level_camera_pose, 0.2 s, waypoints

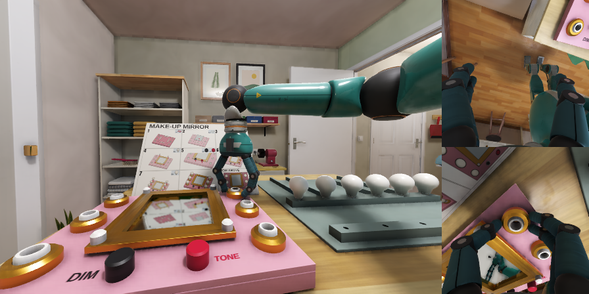R 38 121 388, -1 100 1, 89 1 -45, 43, tips 0 -31 145, 12 30 147, -12 29 146. L -358 -43 14, 0 100 0, 94 0 34, 126, tips 0 75 145, 12 -74 147, -12 -74 147. Base. Head -20 2. Camera 175, 0 3 100, 100 0 0
R509530347499600501589501455043t500500500i500500500m500500500 L411489254500600500594500534126t500500500i500500500m500500500 B500500500 E500500

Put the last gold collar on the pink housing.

R509528347500600500589500454049t500497500i500504500m500504500 E503502
